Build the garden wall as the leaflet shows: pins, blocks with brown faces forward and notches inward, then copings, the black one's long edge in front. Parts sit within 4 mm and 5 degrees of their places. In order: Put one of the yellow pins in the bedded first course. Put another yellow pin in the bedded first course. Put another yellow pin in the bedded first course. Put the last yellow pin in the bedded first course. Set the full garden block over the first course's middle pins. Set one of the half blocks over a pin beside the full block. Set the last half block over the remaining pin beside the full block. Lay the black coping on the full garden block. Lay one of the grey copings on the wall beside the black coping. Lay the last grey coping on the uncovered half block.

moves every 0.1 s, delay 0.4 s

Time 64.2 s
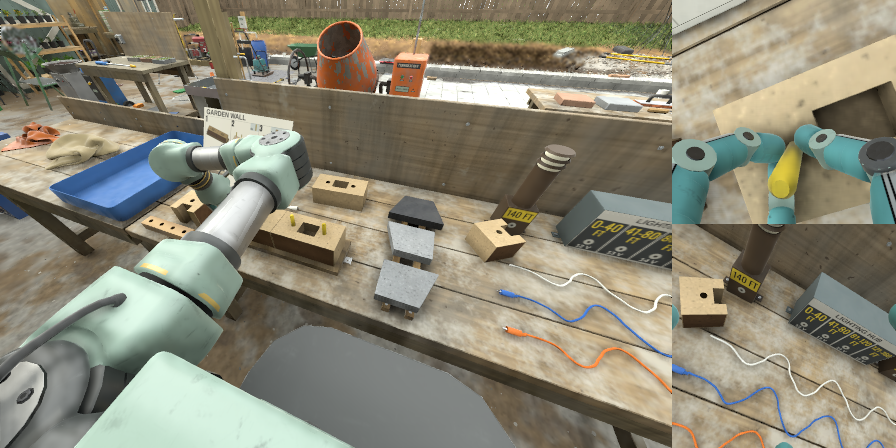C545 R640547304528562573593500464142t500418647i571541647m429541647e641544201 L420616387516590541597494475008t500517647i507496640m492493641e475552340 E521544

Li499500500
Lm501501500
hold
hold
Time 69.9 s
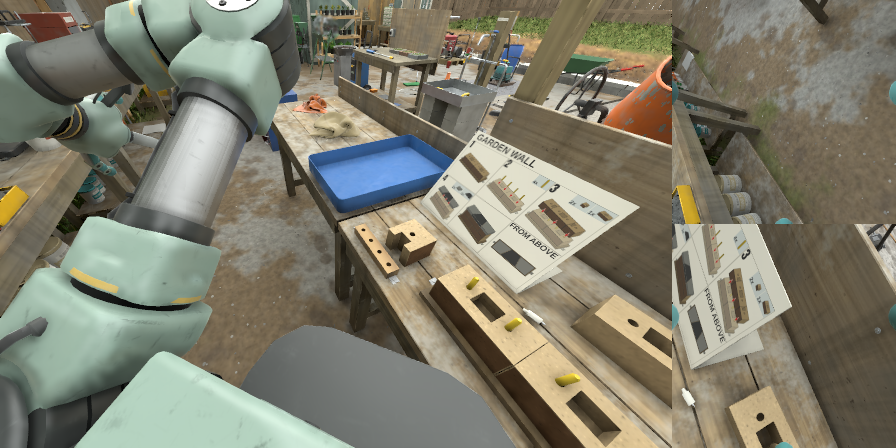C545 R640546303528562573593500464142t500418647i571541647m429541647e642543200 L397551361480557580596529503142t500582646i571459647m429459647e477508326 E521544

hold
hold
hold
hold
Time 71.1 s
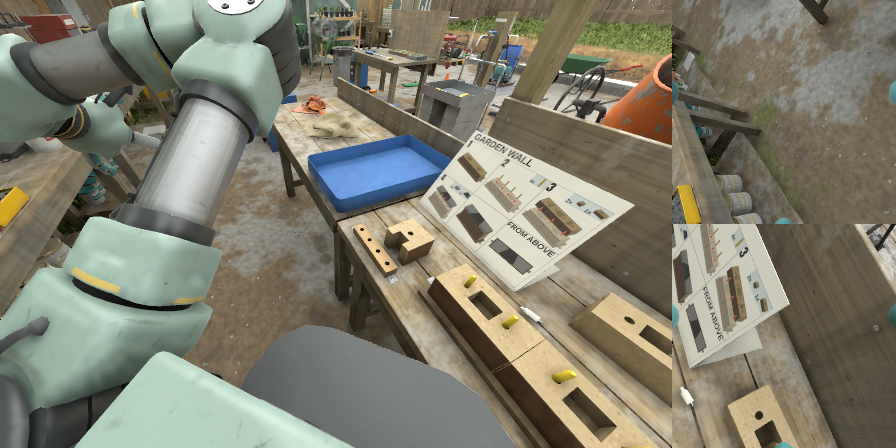C545 R640546304528562574594500465142t500418647i571541647m429541647e641543202 L397551361480557579596529504142t500582646i571459647m429459647e476509327 E520544

E359491
E362491
E382493
E414495
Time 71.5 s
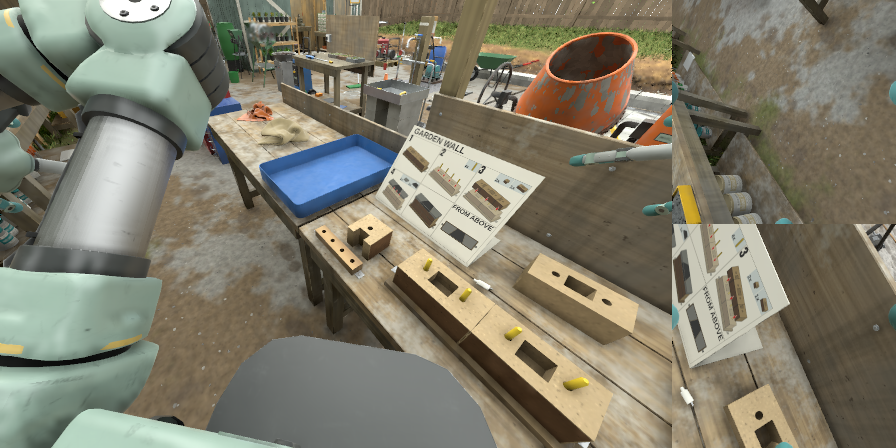C544 R607547347502562579600500498142t500418647i571541647m429541647e642544251 L359551319454557568589529535142t500582646i571459647m429459647e445509313 E501543

hold
hold
hold
hold
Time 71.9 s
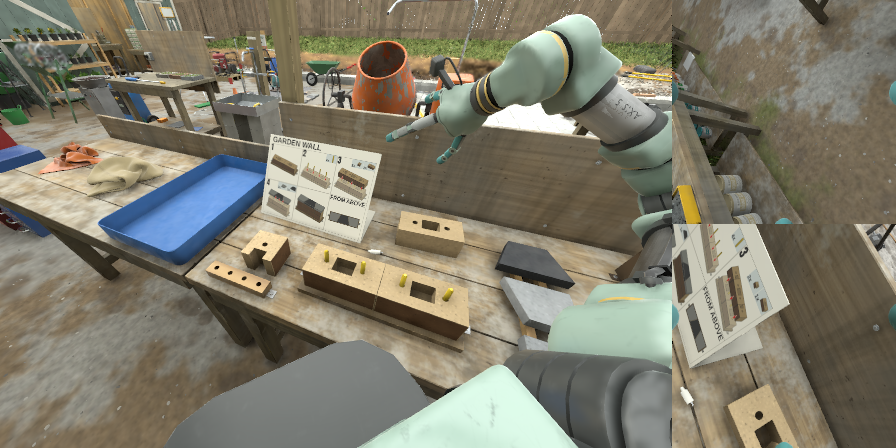C542 R535548384463562569588500547142t500418647i571541647m429541647e613544318 L332552238427557537560529575142t500582646i571459647m429459647e411510275 E472541

hold
hold
hold
R502503499500499498500
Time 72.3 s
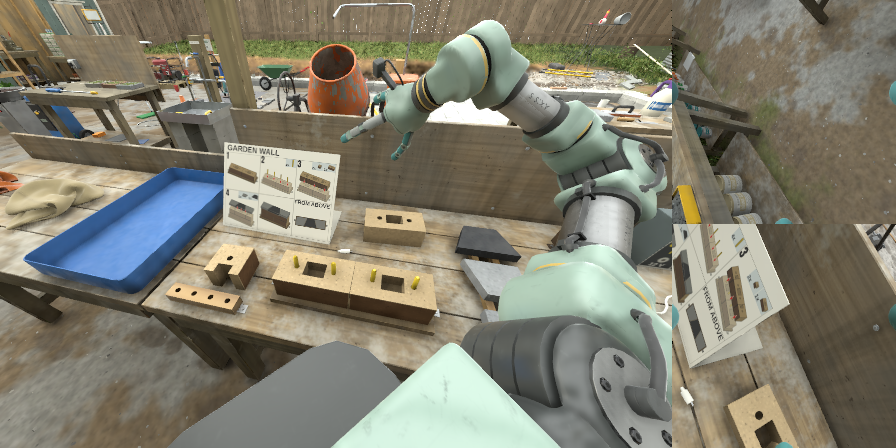C542 R523548386457562566584500554142t500418647i571541647m429541647e606545326 L332552225424557531554529579142t500582646i571459647m429459647e407510268 E467541

R504509501499498495500
R509519504498495490500
R512528507497493486500
R516537509495491482500
R517543510494490480500
R519544511494488480500
R518545511494487480500
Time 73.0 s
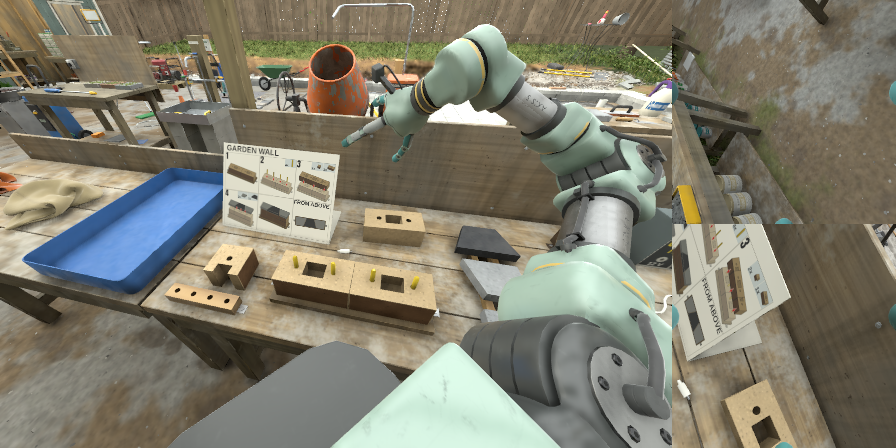C542 R524552387460565564582495557142t500418647i571541647m429541647e606545326 L332552225424557531554529579142t500582646i571459647m429459647e407510268 E467541

R519545511493487480500
R519545511493487481500
R519545511492486481500
R519545511492486482500
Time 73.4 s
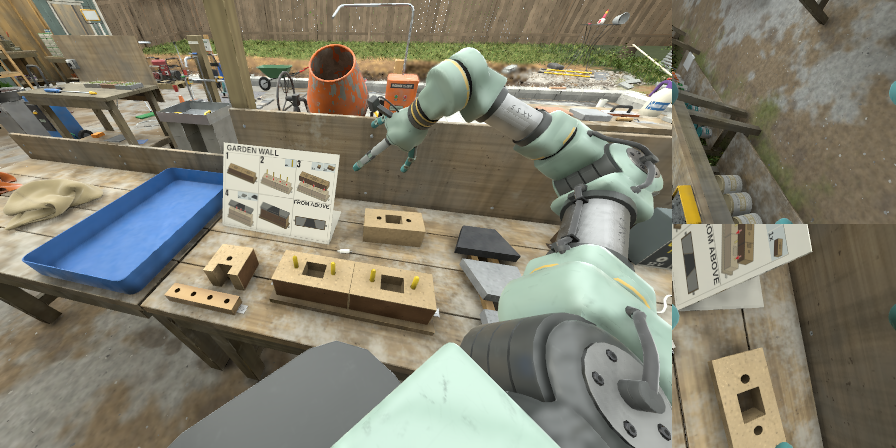C542 R530565390467576556573483566142t500418647i571541647m429541647e606547327 L332552225424557531554529579142t500582646i571459647m429459647e407510268 E467541

R518545511491485482500
R518545511491485483500
R518545511490485484500
R518544511490485485500
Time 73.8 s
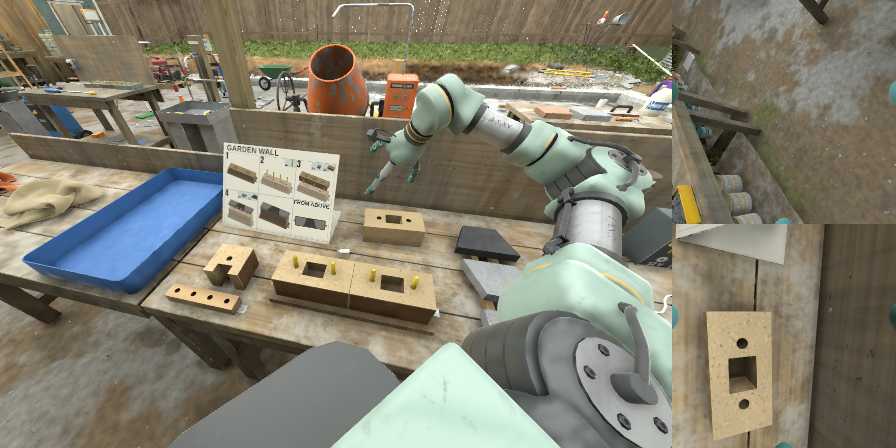C542 R537583395479588543555474580142t500418647i571541647m429541647e604549329 L332552225424557531554529579142t500582646i571459647m429459647e407510268 E467541

R517542511490485486500e480501515
R516538510490486487500
R513530507492489490500
R509520504495492493500
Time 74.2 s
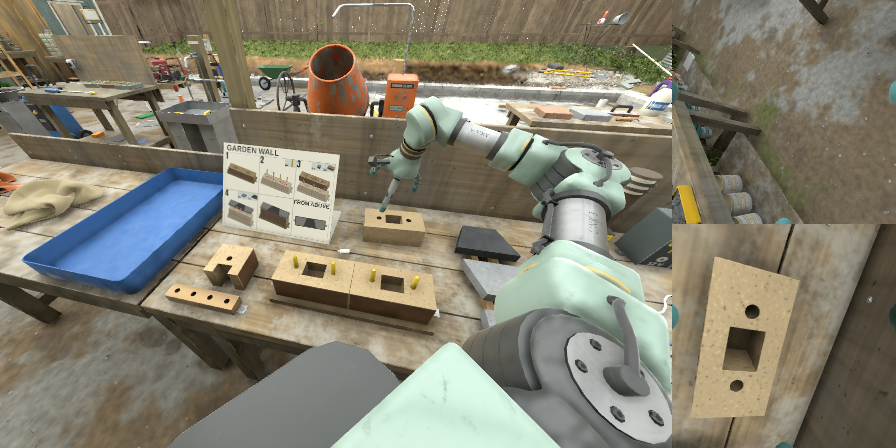C542 R544599399490595530534475591142t500418647i571541647m429541647e599550333 L332552224424557531554529579142t500582646i571459647m429459647e407510268 E467541

R505510501
hold
hold
R500498499500500500500
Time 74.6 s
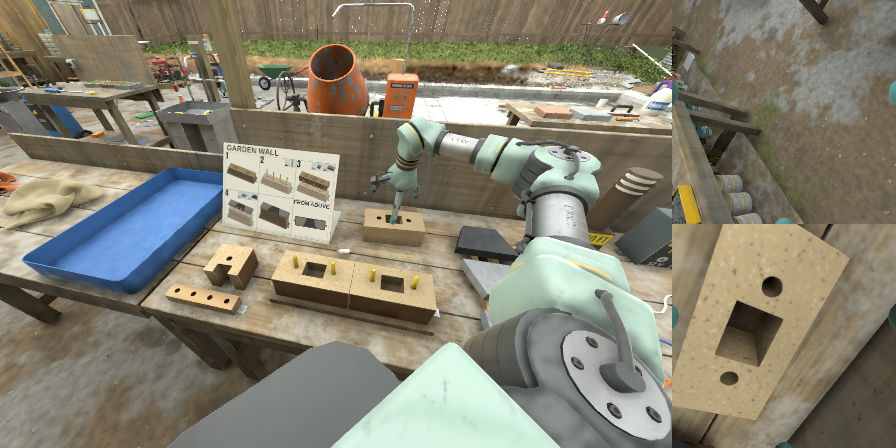C542 R550612402500598518517482597142t500418647i571541647m429541647e594551336 L332552224424557531554529579142t500582646i571459647m429459647e407510268 E467541

hold
hold
Rt500492496i504503498m496503498
Rt500491496
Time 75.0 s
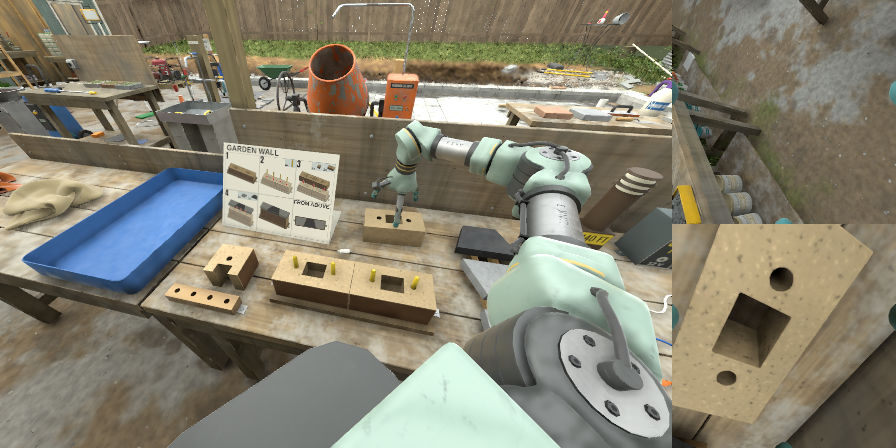C542 R551614402502599517514483598142t500418647i571541647m429541647e593551337 L332552224424557531554529579142t500582646i571459647m429459647e407509268 E467541

Rt500492496
hold
hold
hold
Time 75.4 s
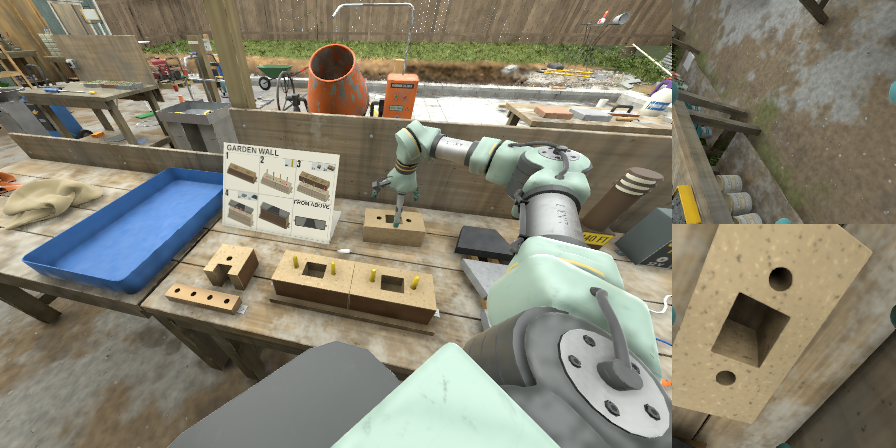C542 R551614402502599517514483598142t500412644i573543646m427543646e593551337 L332552224424557531554529579142t500582646i571459647m429459647e407510268 E467541

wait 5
R499497497
hold
hold
hold
hold
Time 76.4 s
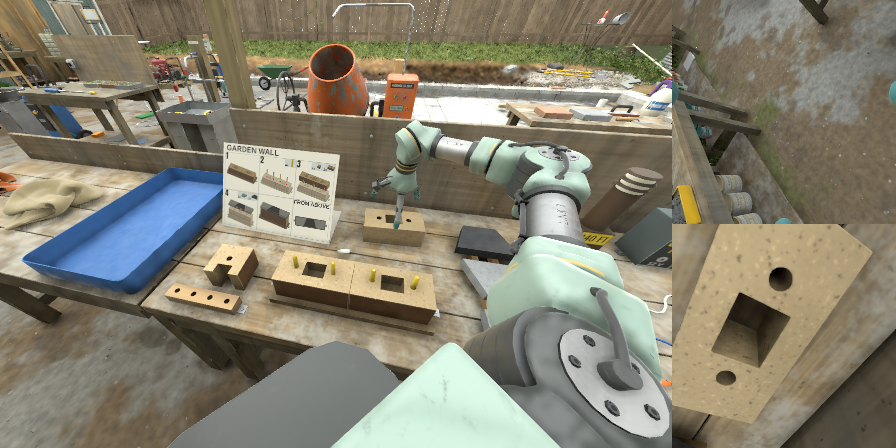C542 R550614402502599517514483598142t500408642i574544645m426544645e593551337 L332552224424557531554529579142t500582646i571459647m429459647e407510268 E467541

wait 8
R501504499500500499500
R501512499
R502523499
R501531499
R501534499
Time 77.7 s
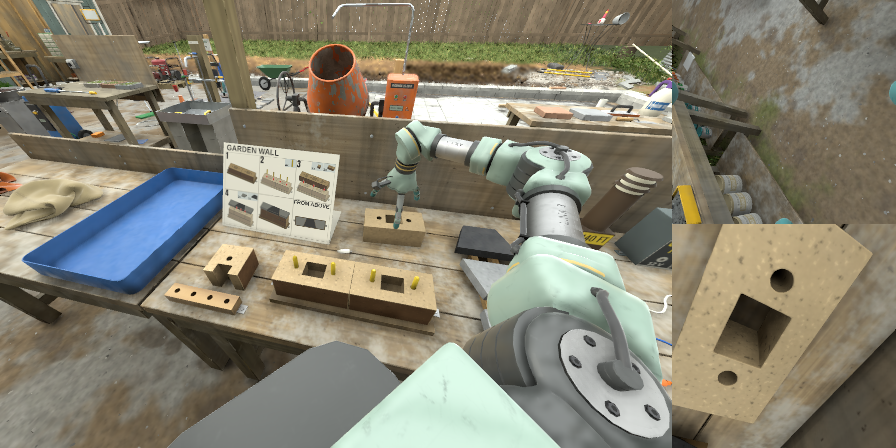C542 R550614402502599517514483598142t500408642i574544645m426544645e593551337 L332552224424557531554529579142t500582646i571459647m429459647e407510268 E467541

R500533498
R499526498
R499518498
R499509499501500500500
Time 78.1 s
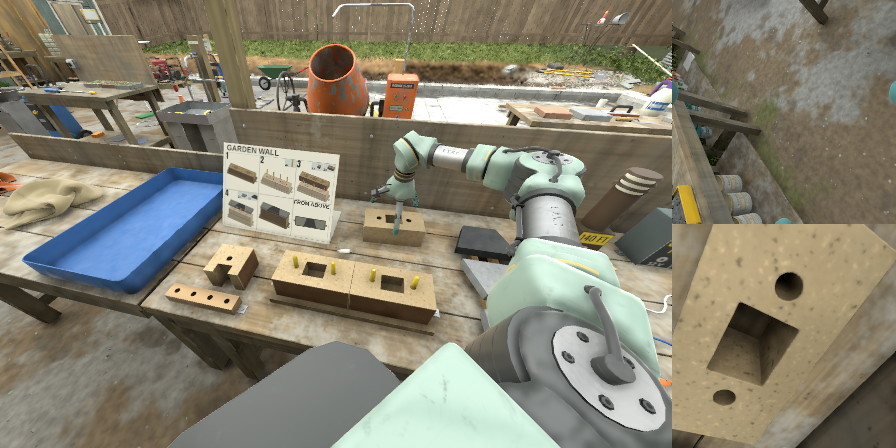C542 R551624402503599517514483598142t500409642i574544645m426544645e593555337 L332552224424557531554529579142t500582646i571459647m429459647e407510268 E467541

hold
Ri501499499
Rt500501500m499499499
Rt500502501i502498499
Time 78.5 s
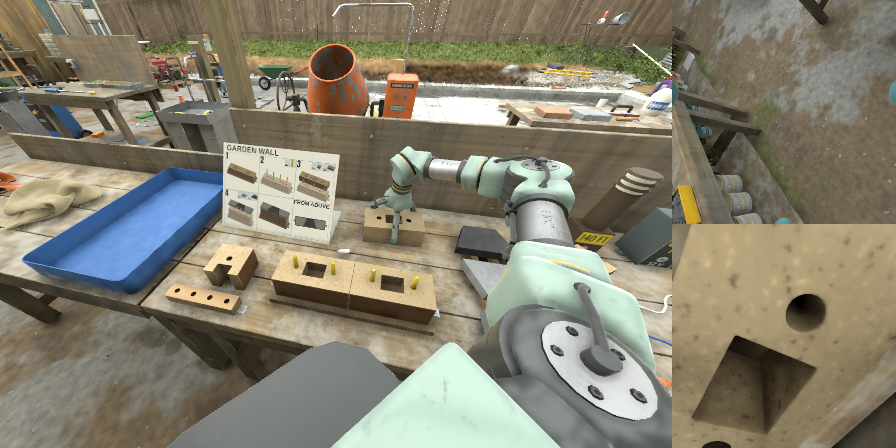C542 R551632402503599517514483598142t500408642i575544645m426544645e592557338 L332552224424557531554529579142t500582646i571459647m429459647e407510268 E467541

Rt500510505i492495502m507495502
Ri485492502m515492502
Ri485492502m515492502
Ri487492501m512492501
Ri488491501m511491501
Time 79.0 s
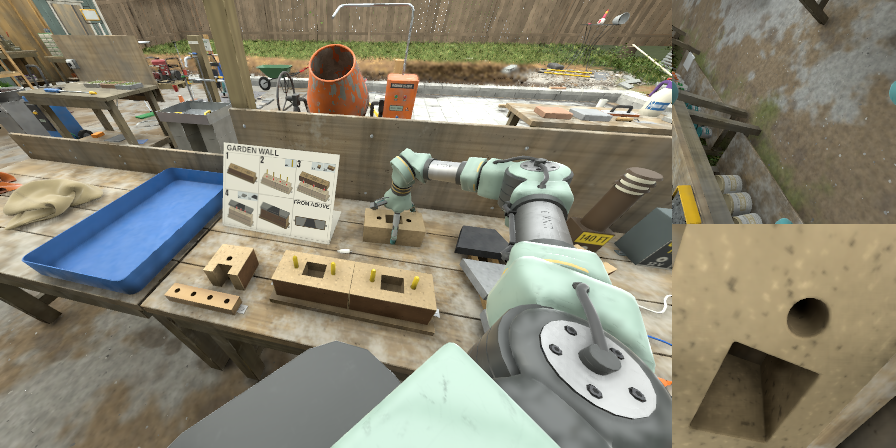C542 R551632402503599517514483598142t500410642i574542644m426542645e592558338 L332552224424557531554529579142t500582646i571459647m429459647e407510268 E467541

Ri488490501m511491501
Ri488490501m507494501
Ri488490501m499498501
Ri488489502
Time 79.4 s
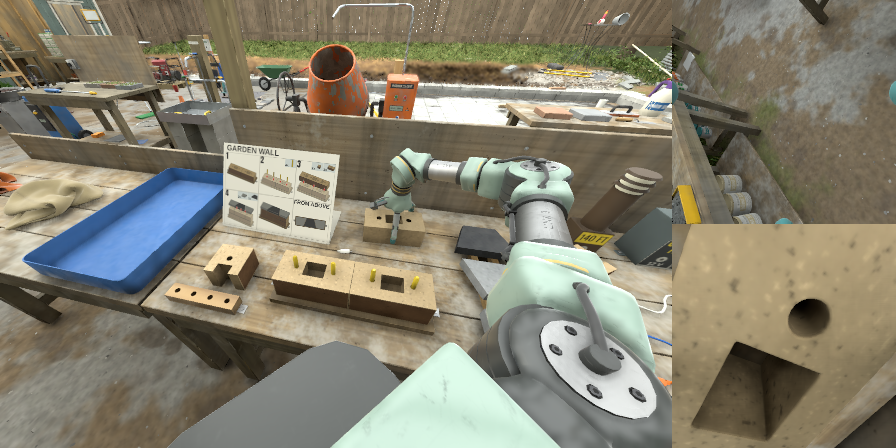C542 R551632402503598517514482597136t500413644i559537645m440537646e592558338 L332552225424557531554529579142t500582646i571459647m429459647e407510268 E467541

Ri488489502
Ri489489502
hold
Ri490489501
Rt500514504i494491501m508493502
